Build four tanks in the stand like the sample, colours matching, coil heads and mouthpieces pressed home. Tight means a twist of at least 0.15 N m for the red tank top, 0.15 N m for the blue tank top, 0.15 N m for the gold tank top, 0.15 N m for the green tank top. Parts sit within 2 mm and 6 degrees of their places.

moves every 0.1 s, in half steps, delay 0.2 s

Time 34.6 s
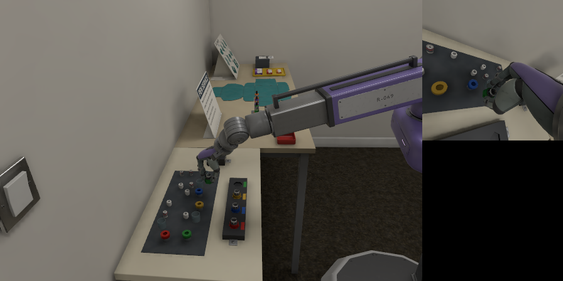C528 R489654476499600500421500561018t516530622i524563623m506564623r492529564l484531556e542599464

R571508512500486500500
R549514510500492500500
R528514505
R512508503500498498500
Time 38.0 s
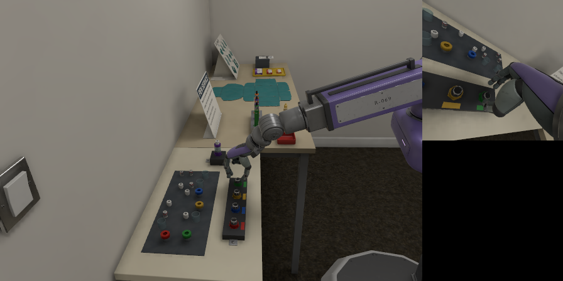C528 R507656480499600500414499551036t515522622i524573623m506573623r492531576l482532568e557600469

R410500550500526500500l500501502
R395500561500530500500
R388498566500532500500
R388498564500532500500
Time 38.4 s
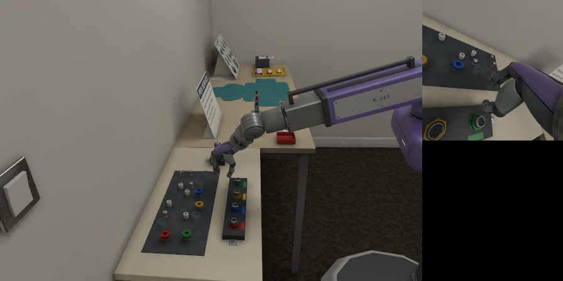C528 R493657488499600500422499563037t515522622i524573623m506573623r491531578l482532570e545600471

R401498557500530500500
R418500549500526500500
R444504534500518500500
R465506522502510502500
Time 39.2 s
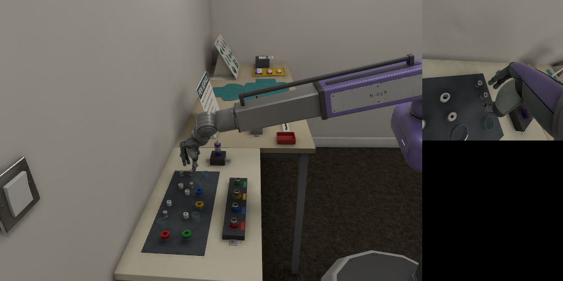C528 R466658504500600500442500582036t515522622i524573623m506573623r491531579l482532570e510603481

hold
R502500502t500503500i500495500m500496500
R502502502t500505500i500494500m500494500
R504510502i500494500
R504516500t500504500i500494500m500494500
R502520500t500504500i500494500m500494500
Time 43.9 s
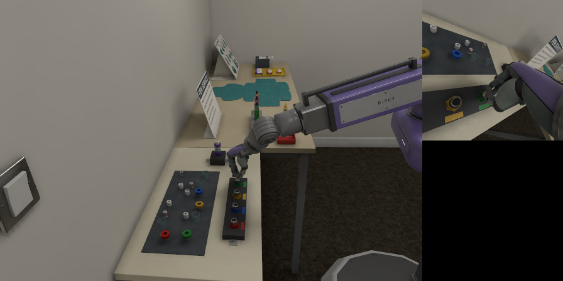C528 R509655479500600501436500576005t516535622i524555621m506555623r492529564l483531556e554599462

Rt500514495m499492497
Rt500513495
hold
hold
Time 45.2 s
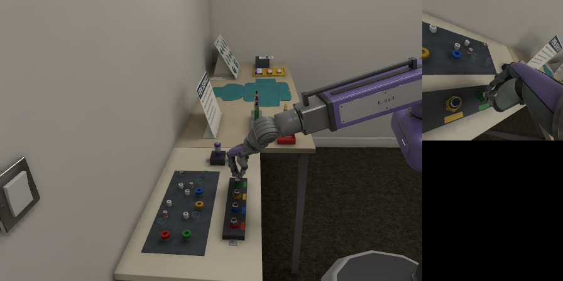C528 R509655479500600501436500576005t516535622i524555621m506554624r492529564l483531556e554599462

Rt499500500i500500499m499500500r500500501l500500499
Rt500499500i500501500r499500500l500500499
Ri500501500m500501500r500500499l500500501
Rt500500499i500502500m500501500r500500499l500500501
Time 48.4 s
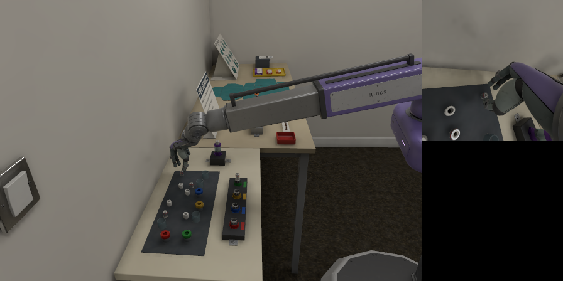C528 R457658503500600500434500575029t515526622i524570623m506570623r492531578l482532571e503603483

hold
hold
hold
R502496500
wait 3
R502506502t500504500m501497500
R504516502t500505500i500498500m501495500
R504524502m500495500
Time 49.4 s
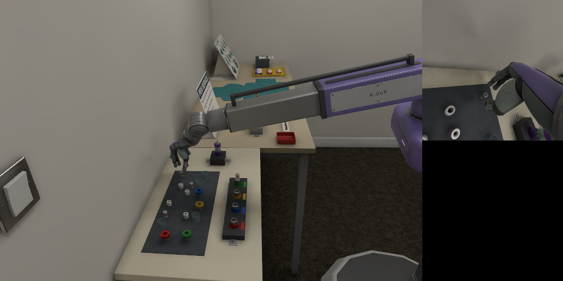C528 R457658503500600500434500575029t515526622i524570623m506570623r492531578l482532571e503603483

R502522500t499504500i500498500m500495500
R500516500t499504500i500498500m500495500
R502510500t500504500i500498500m500495500
R502504502t500504500i500498500m500495500
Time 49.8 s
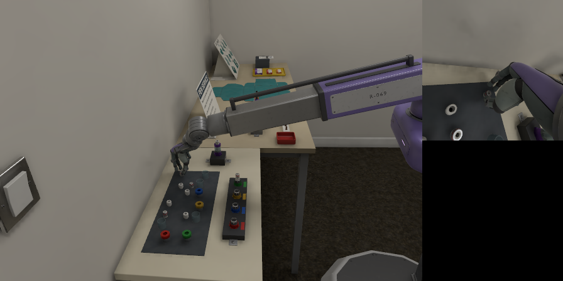C528 R457663503500600500434500575019t515531622i524568623m506564623r492531578l482532571e503607483

Rt500504500i500498500m500495500
Rt500501500i500498500m500495500
Rt500499500i500498501m500500499
Ri500497500m500501499
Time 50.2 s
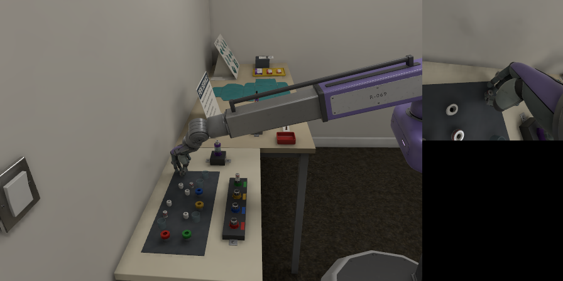C528 R457664503500600500434500575012t515534623i524565623m507558623r492531578l482532571e503608483

Ri500496500
Ri500495499
hold
Ri500497499
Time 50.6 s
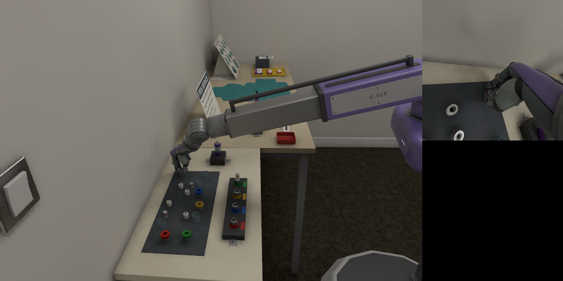C528 R457664503500600500434500575012t515533622i524561623m507559623r492531578l482532571e503608483

Ri500499500
Ri500501500
hold
Ri500498500
Ri500495499
hold
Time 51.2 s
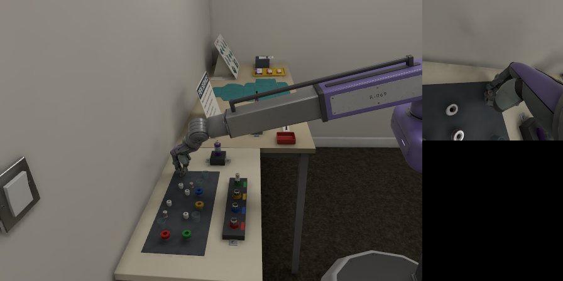C528 R457664503500600500434500575011t515533622i524559622m507559623r492531578l482532571e503608483

Ri500495498
Rt501507498i499498500m500498500r500500499l501500499
Rt501511496i499498499m499496498r500499496l501499496
Rm499497499l502499496
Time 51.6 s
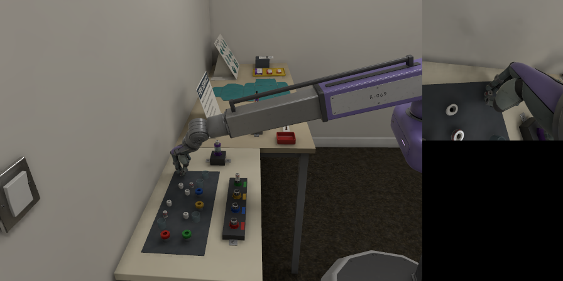C528 R457664503500600500434500575009t515533623i524554621m507559623r492531578l482532571e503608483

Rt501509497i499495499m500496498r500499496l502499496
Rt501510497i498494498m500495498r500499496l502500496
Rt501511497i498493498m500494498r500499496l501499496
Rt501511496r500499496l501499496
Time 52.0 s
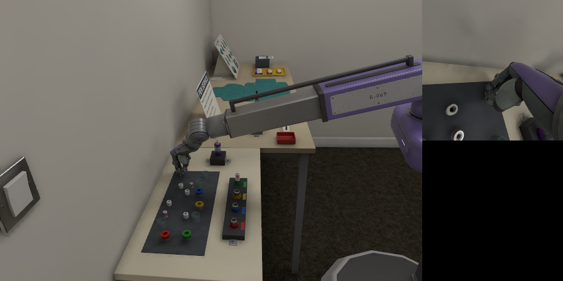C528 R457664503500600500434500575006t515536621i524556621m506559622r492530575l483531566e503608483

Rr500499496l501499496
Rr500499496
Rr500499496l500500498
Rr500499496l500500498
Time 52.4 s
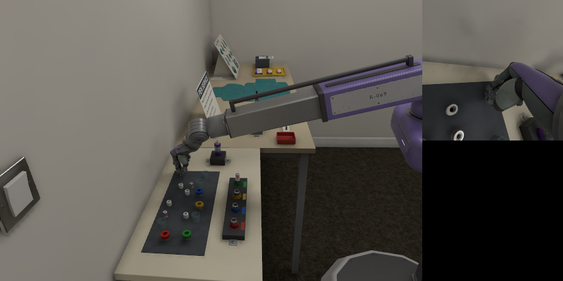C528 R457664503500600500434500575005t515536622i524555621m506558623r492529570l484530560e503608483

hold
R504492500r500500496l500501499
R506482499
R515466492500498500500
R529450479
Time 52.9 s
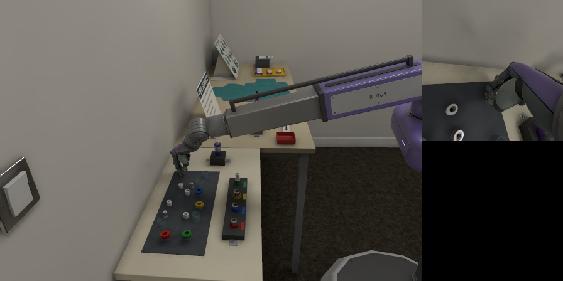C528 R457663503500600500434500575005t515536622i524555621m506558623r492528565l483531557e503607483

R550444463500498500500
R571450446498496500500
R584466433t502512496m500494497r500501498l501500500
R593482426500496500500t502514495i498493498m500493497
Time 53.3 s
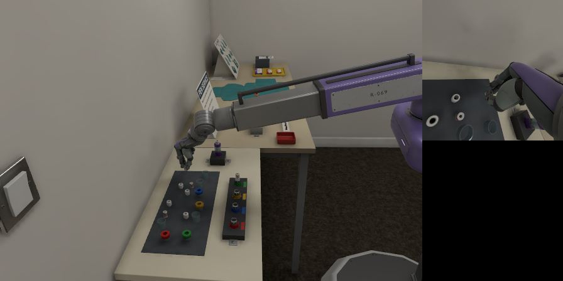C528 R464654498500600500433500574005t515536622i524555621m506558623r492528565l483531557e508601479

R597494424500496500500t502516494i498492497m499492496
R599498423500494500500t502517493
R599500423i498491497
R599500423498494498500m500492496
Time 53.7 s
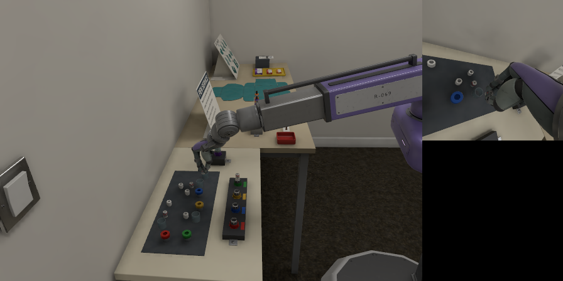C528 R484651481499600500430499571005t515537622i523555621m506558622r492529564l483531556e531596464

R590498430
R577498438498496498500
R562500453500496500500
R542500468
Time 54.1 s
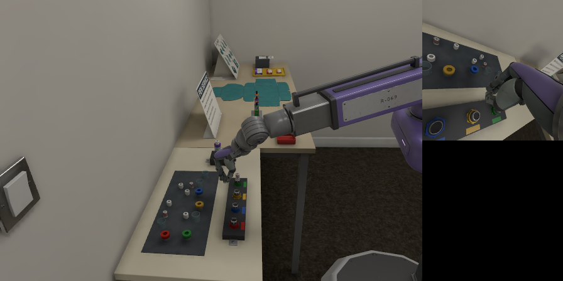C528 R501651467500600500428500569004t515537622i523555621m506558622r492529564l483531556e548596453

R522498484t501513495i499493498m500493497
R509498495t501511496i499495498m500495497
hold
Rt501511496
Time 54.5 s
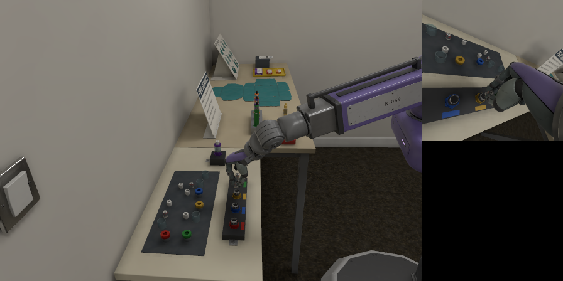C528 R507651462499600500427499568004t515536622i523554621m506558622r492529564l483531556e554596450

R502498500m500494498
hold
hold
hold
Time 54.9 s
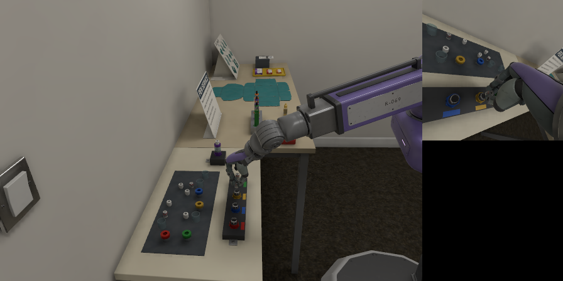C528 R507651462500600500427500568005t514536622i523555621m506558622r492529564l483531556e554596450

hold
hold
R500500502
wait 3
R502506500500500496500
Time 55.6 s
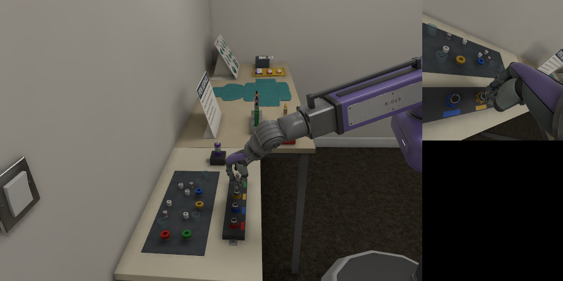C528 R506652462500600500427500568005t514536622i523555621m506558622r492529564l483531556e554596450

R500512498501500492500
R500516498
R500512500
R502510502
R502506502
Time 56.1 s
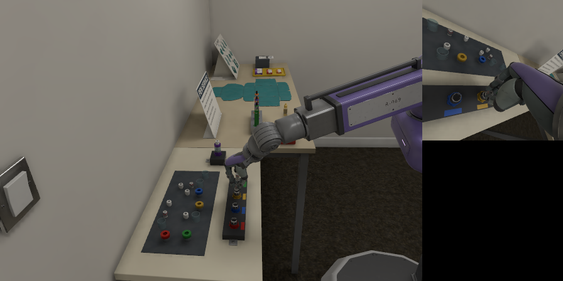C528 R506654461503600501427502568005t514536622i523555621m506558622r492529564l483531556e552597449

R502502502
R502498502t502513495i499494498m500493496
Rt502515495i499493498m499492496
Rt502513495i499494498
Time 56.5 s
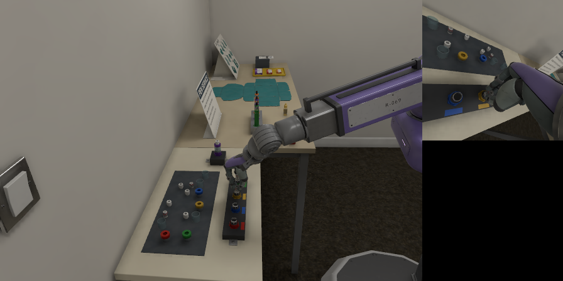C528 R506655461503600501427502568005t514536622i523555621m506558622r492529564l483531556e552598449

Rt502511496i499495498m500494497
hold
hold
Rt501506498i499498499m499497499
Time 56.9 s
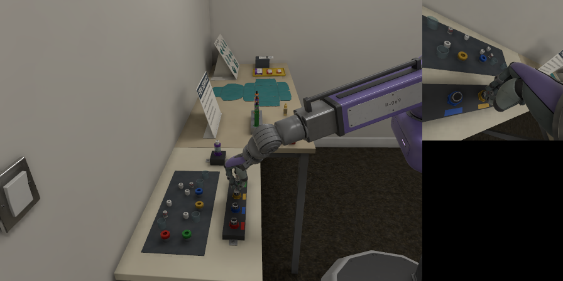C528 R506655461503600501427502568005t514536622i524554621m506558622r492529564l483531556e552598449

Rt499500500i499500500m499500500r500500499
Ri500501500r500500499
Rt500499500m500501500r499500500
Ri500501500m500501500r499500500
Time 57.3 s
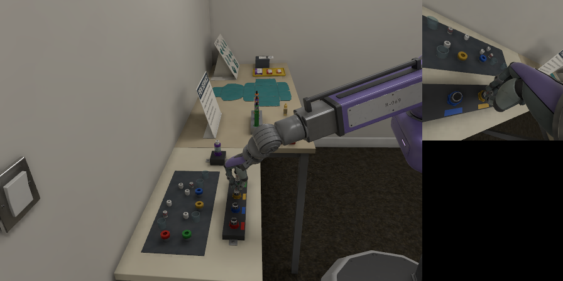C528 R506655461503600501427502568006t514535622i524555621m506558622r493529564l483531556e552598449

Rt500499500m500502500r500500499
Rt500495500i500505502m500506500r500500501l500500501
Rt501492500i501513502m500510500r500500503l499500505
Rt501492500i500513502m500510501r499501509l500499507
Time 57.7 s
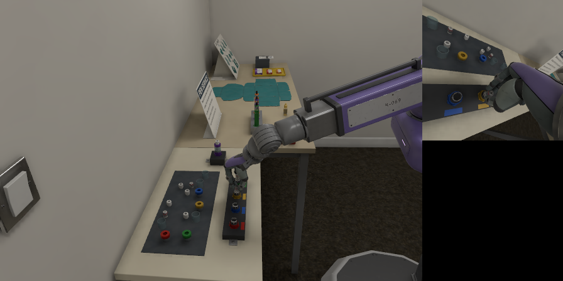C528 R506655462503600501427502568010t514533622i524556621m506560622r492529565l483531556e552598449

Rt501496500m501506501l499501507
Ri499503500m501501501r499501506l500501504
Rr500502505l500502507
Ri500500499m500499500l500501506
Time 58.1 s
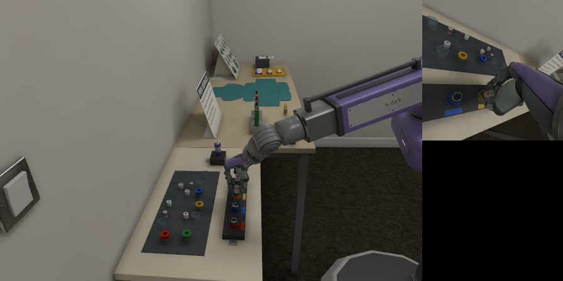C528 R506655462503600501427502568029t515526622i524569624m506570623r492530573l482531564e552598449

hold
Rr500500501
Rl500501502
R502494500
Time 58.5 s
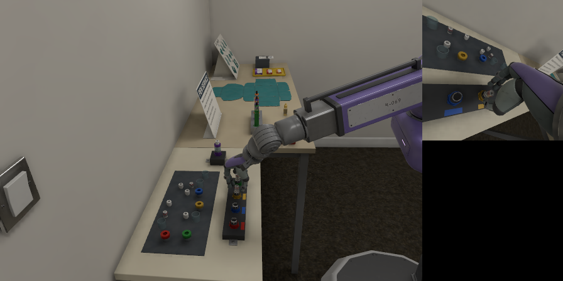C528 R506655462503600501427502568028t515526622i524569623m506569623r492531578l482532569e552598449

R502484500
R496476504
R487472509500502500500
R470478519500504500500
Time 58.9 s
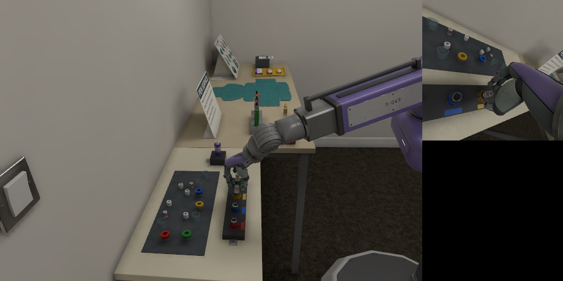C528 R506653461503600501427502568028t515526622i524570623m506569623r492531578l482533570e552597449

R450488529500508500500
R429496540500512502500
R412498550500514504500
R401500557500514504500
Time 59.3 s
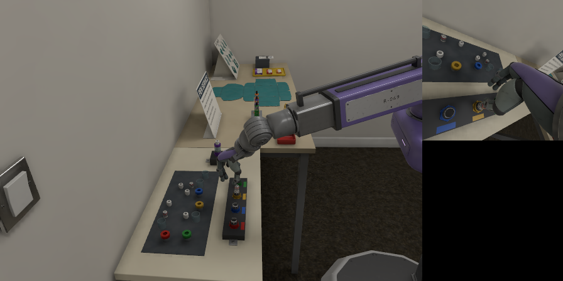C528 R499650465503600500430502571028t515526622i524570623m506569623r492531578l482533570e546594451

R399502557500514504500
R405512554502514504500
R416528547502514504500
R437536537500510502500
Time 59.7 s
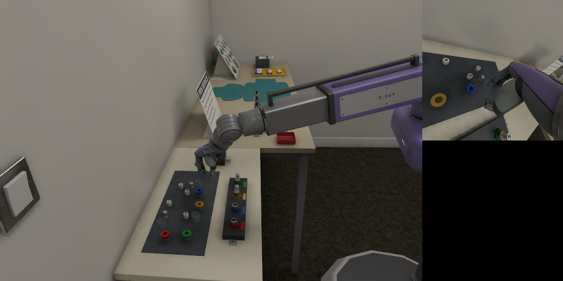C528 R480651476502600499437501578028t515526622i524570623m506569623r492531578l482533570e527595458

R459534526500506502500
R478522514
R493510505
hold
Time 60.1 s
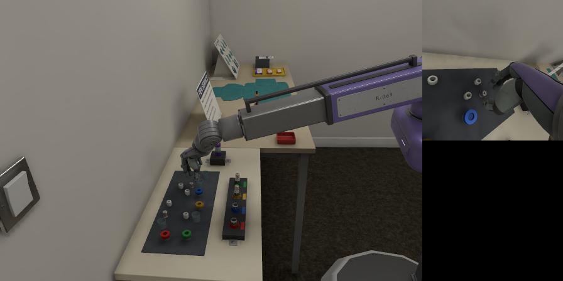C528 R468657483501600500442501581028t515526622i524570623m506569623r492531578l482533570e512601463

hold
hold
hold
R502508502t500504500i500498500m500496500
R502518502500502500500t500506500i500497500m500494500
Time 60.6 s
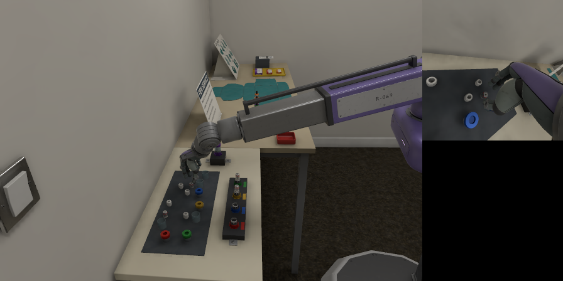C528 R467658483500600500442500581028t515526622i524570623m506569623r492531578l482533570e511603463

R502522502i500497500m500494500
R502522502t500505500i500497500m500494500
R502516502t500505500i500497500m500494500
R502510502i500497500m500494500
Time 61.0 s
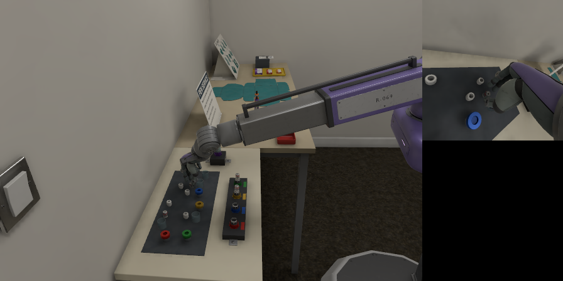C528 R467662483500600500443500582019t515531622i524567623m506563623r492531578l482533570e511605463

Rt500504500i500496500m500494500
Rt500499500m500499500
R502498502i500496499m500500499
Ri500496499
